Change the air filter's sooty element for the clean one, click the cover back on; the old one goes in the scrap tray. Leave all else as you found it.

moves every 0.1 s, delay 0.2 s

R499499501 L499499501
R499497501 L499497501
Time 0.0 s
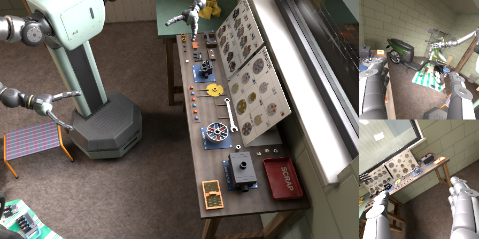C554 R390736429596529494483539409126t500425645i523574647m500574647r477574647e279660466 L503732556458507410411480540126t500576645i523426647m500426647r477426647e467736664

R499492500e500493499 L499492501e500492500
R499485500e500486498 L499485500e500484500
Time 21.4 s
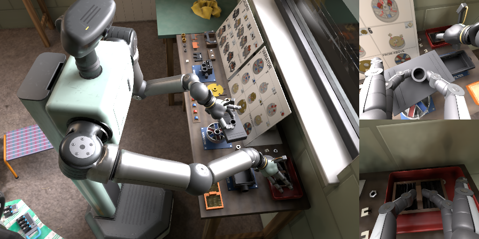C554 R614797389574567503505498400006t500487644i523584643m500511646r477584643e511708343 L560765435568571482475500403022t500520644i523416643m500481646r477416643e451761480

Rt500513494i500503498m500477489r500503498
R499498499t500505498i500501499m500492497r500501499
Rt500499500i500501500m500501500r500501500
hold
R499498500t500499500i500502499r500502499
R498496500m500500499
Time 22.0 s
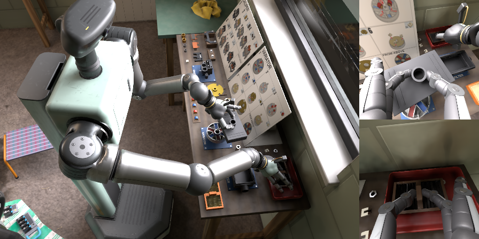C554 R614797389574567503505498400008t500486644i523583644m500512647r477583644e511708342 L560765435568571482475500403022t500520644i523416643m500481646r477416643e451761480

R496488499t500497500i500503498m500503500r500503498
R494479497t500492500i500508495m500508500r500508495
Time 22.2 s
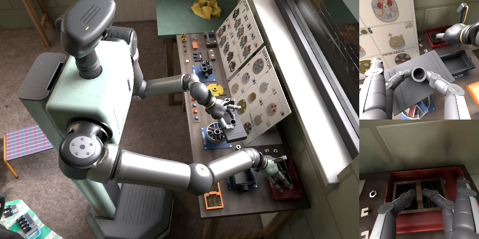C554 R614797389574567503505498400010t500486644i523584643m500513647r477584643e511708343 L560765435568571482475500403022t500520644i523416643m500481646r477416643e451761480

R488468495t500491500i500507496m500509500r500507496
R480461493t500494500i500511492m500506500r500511492
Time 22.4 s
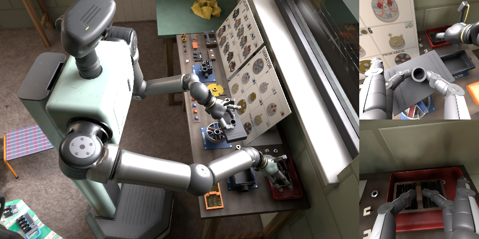C554 R614795389574567503505498400012t500485644i523585642m500514646r477585642e512706341 L560765436568571482475500403022t500520644i523416643m500481646r477416643e451761480

R468468489500499501500i500507495r500507495
R457482486500498502500i500508494r500508494
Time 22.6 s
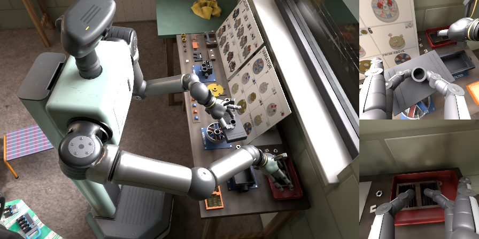C554 R612788388574567503505498400022t500480644i523589640m500519646r477589640e513702335 L560765435568571482475500403022t500520644i523416643m500481646r477416643e451761480

R451492485501498502500i500507494r500507494
R450498484501499502500
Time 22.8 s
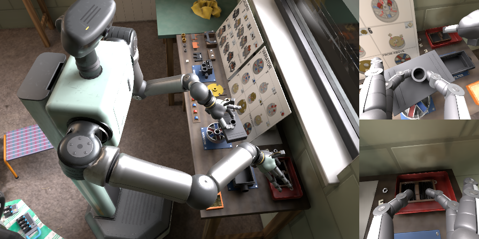C554 R605781386574567503506498400027t500477644i523595636m500522646r477595636e513697326 L560765435568571482475500403022t500520644i523416643m500481646r477416643e451761480

R450500484500499503500i500504496r500504496
R450500485
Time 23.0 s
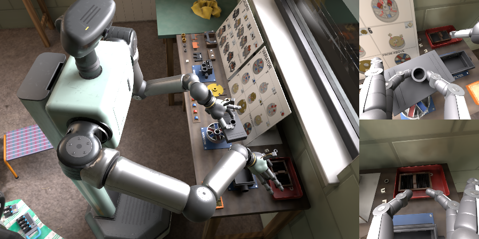C554 R595779383573568505508499400028t500477644i523599633m500522646r477599633e511695317 L560765435568571482475500403022t500520644i523416643m500481646r477416643e451761480

R449500485500499502500i500504496r500504496
R449500484500499503500i500502498r500502498e482503471
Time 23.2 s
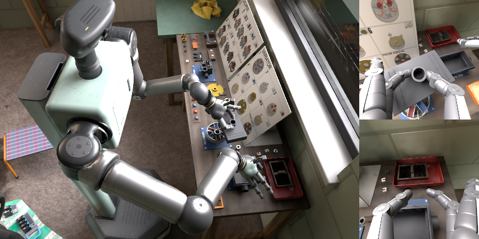C554 R584779380572569505508499400028t500477644i523599632m500522646r477599632e508694309 L560765435568571482475500403022t500520644i523416643m500481646r477416643e451761480

R451500484500499502500e482502473
R450500485500498502500
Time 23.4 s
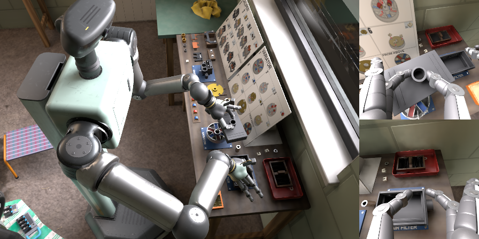C554 R573779376571570506509499400028t500477644i523599632m500522646r477599632e504693303 L560765435568571482475500403022t500520644i523416643m500481646r477416643e451761480

R450501485500498502500
R451504485500499502500i500505496r500505496 L499499500
